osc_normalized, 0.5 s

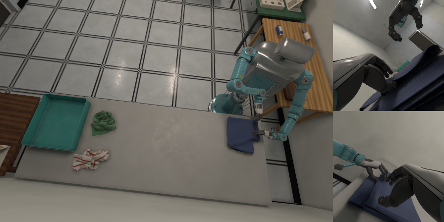R 384 100 934, 26 28 -92, 92 23 33, 49, tips 15 15 124, 22 79 125, 4 79 125. L 506 155 861, 29 -76 -59, -21 55 -81, 22, tips 15 -28 124, 21 -65 125, 4 -65 125. Base. Camera 1213 -471 2195, -37 -12 -92, -44 89 6

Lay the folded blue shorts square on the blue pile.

[0.000, 0.000, 0.000, 0.000, 0.000, 0.000, -0.03, 0.000, 0.000, 0.000, 0.000, 0.000, 0.000, 0.000, 0.000, 0.000, -0.001, 0.013, -0.008, 0.000, 0.000, 0.000, 0.85, 0.001, -0.041, -0.008, 0.000, 0.040, -0.009, 0.000, 0.030, -0.006, 0.000, 0.000, 0.000]
